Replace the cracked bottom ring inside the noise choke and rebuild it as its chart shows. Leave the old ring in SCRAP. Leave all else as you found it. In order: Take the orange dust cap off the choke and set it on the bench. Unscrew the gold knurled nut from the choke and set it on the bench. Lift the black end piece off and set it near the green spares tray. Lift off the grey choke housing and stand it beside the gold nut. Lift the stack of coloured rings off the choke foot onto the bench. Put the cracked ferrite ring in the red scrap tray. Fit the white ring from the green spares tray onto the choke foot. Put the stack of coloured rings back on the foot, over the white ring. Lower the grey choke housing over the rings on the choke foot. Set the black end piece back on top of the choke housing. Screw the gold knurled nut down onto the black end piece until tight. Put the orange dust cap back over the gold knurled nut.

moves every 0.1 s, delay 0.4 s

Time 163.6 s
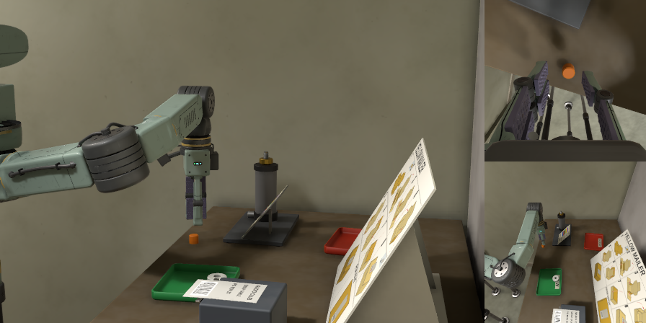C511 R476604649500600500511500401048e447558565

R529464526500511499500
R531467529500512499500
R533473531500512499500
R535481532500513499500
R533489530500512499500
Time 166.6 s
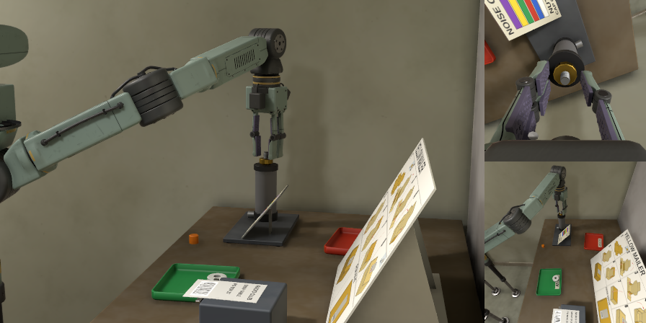C511 R514577684500600500427500568040e456539619

R500502500500555500500e499498499
R500502500500553500500
R500502500500555500500e500499499
R500502500500554500500e502503499
R500503500500554500500
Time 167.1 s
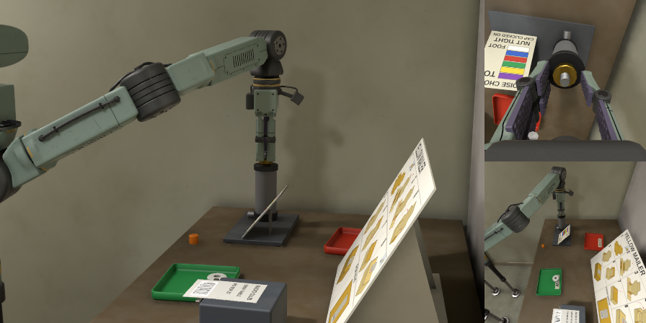C511 R514578684500600500520500598040e455537619

R500502500500554500500
R500501500499554500500
R499502500499554500500
R500503500500551500480
R500501500500531500500
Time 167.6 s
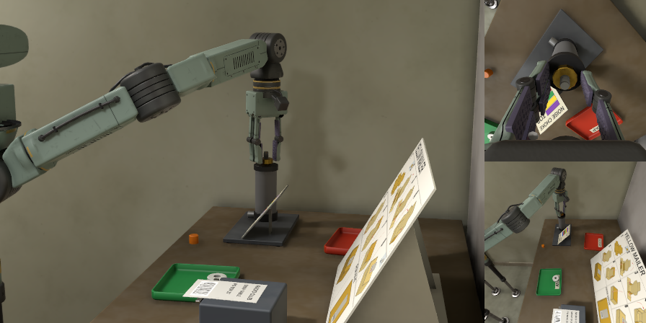C511 R514580684500600500594500534040e455537618

R500500500500510500500
R500500500
R500500500500497500500
R500500500500478500500
R500500501500456500500
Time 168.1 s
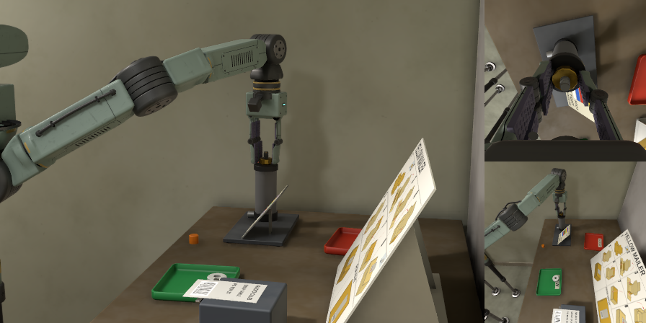C511 R514580684500600499591500458032e454534619

R500500501500445500500
R500500501501445500500
R500500501501444501500
R499500501500444501500
R499500501500444500500
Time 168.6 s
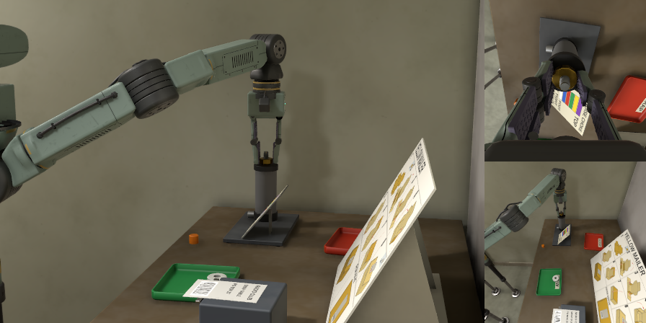C511 R514580684500600499600500499030e454535618

R499500500500445500500
R499500500500444500500
R499500500500445500500
R499500500500444501500
R499500500500445501500
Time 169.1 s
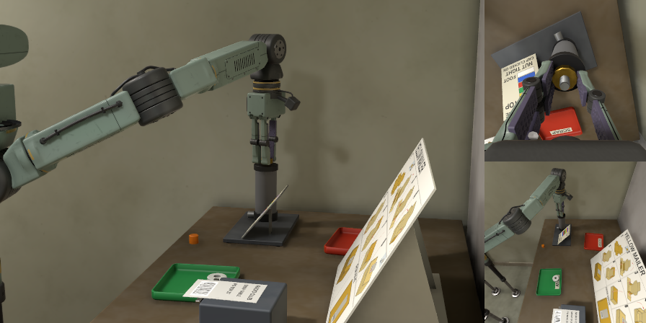C511 R514580684500600500550500587030e456539618

R500500500500445500500
R500500499500444500500
R500500499500444500500
R500500499500444500500
R500500499500445500500
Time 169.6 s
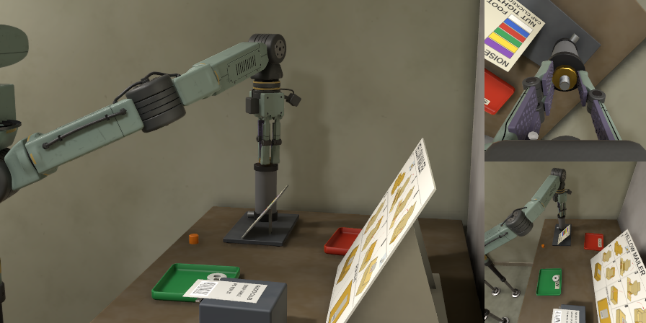C511 R514580684500600500451500587030e458542618

R500500499500444500500
R501500499500444500500
R501500500500444500500
R501500500500445500500
R501500500500445500500
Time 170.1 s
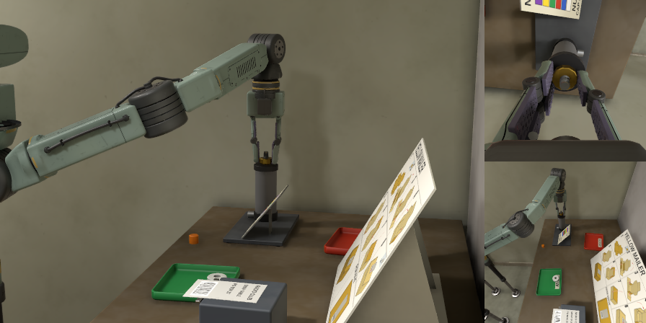C511 R514580684500600500400500501030e459545617

R501500500500444500500
R501500500500444500500
R501500500500443500500
R501500501500444500500
R501500501500444500500
